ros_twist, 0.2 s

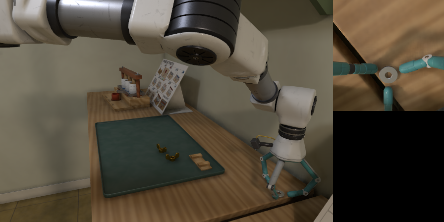R 57 -856 -20, 0 0 -100, 66 -75 0, 39, tips 0 -26 167, 22 13 168, -23 13 168. Base. Camera -453 -501 426, 95 -6 -32, -6 -100 1

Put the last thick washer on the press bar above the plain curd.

twist: {linear: {x: 0.000, y: 0.001, z: -0.002}, angular: {x: 0.00, y: 0.00, z: 0.00}}
gripper: {position: 0.036}
thumb: {thumb_x: 0.000, thumb_y: 0.012, thumb_z: 0.002}
index: {index_x: -0.015, index_y: -0.011, index_z: 0.000}
middle: {middle_x: 0.014, middle_y: -0.004, middle_z: 0.001}
cmd_vel: {linear: {x: 0.000, y: 0.000}, angular: {z: 0.00}}
